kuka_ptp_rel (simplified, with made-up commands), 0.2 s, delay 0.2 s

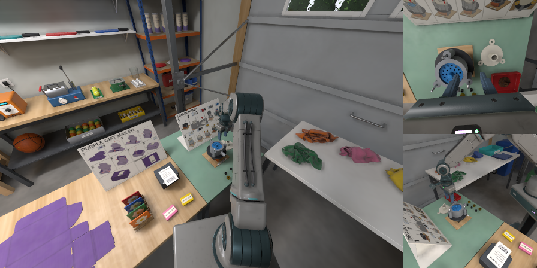R joints 15 48 4 81 -4 51 -38, 647 -135 169, 0 -1 -100, 47 -88 0, 48. Torso joints 604. Base. Camera 5 135 822, 72 -13 -68, -18 -98 0

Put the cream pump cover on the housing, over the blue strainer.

PTP_REL {A1 1.41, A2 6.49, A3 -0.05, A4 -8.44, A5 -0.12, A6 1.92, A7 -1.84}
